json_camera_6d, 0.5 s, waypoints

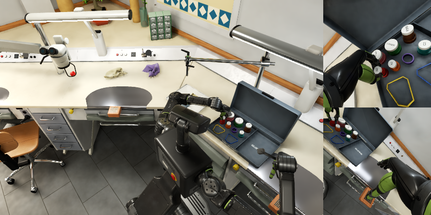R 556 292 1052, 6 70 71, 63 -58 52, 96, tips 15 -12 123, 21 106 124, 4 106 125, -13 107 122, -28 104 102. L 442 72 1535, 6 70 71, -77 48 -41, 20, tips 15 -29 124, 24 -62 125, 7 -66 125, -10 -43 56, -22 -42 51. Base. Camera 1235, -6 -70 -71
{"right": {"position": [0.556, 0.292, 1.052], "rotation": [-0.778, -0.417, 0.470, 0.626, -0.582, 0.520], "gripper": 0.096, "thumb": [0.015, -0.012, 0.123], "index": [0.021, 0.106, 0.124], "middle": [0.004, 0.106, 0.125], "ring": [-0.013, 0.107, 0.122], "little": [-0.028, 0.104, 0.102]}, "left": {"position": [0.442, 0.072, 1.535], "rotation": [0.634, 0.526, -0.567, -0.771, 0.483, -0.415], "gripper": 0.020, "thumb": [0.015, -0.029, 0.124], "index": [0.024, -0.062, 0.125], "middle": [0.007, -0.066, 0.125], "ring": [-0.010, -0.043, 0.056], "little": [-0.022, -0.042, 0.051]}, "base": [0.000, 0.000, 0.000]}

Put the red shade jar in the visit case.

{"right": {"position": [0.556, 0.292, 1.052], "rotation": [-0.778, -0.417, 0.469, 0.626, -0.582, 0.520], "gripper": 0.096, "thumb": [0.015, -0.012, 0.123], "index": [0.021, 0.106, 0.124], "middle": [0.004, 0.106, 0.125], "ring": [-0.013, 0.107, 0.122], "little": [-0.028, 0.104, 0.102]}, "left": {"position": [0.441, 0.077, 1.538], "rotation": [0.634, 0.526, -0.567, -0.771, 0.483, -0.415], "gripper": 0.004, "thumb": [0.017, -0.043, 0.120], "index": [0.023, -0.058, 0.124], "middle": [0.006, -0.057, 0.122], "ring": [-0.011, -0.042, 0.056], "little": [-0.021, -0.041, 0.051]}, "base": [0.000, 0.000, 0.000]}
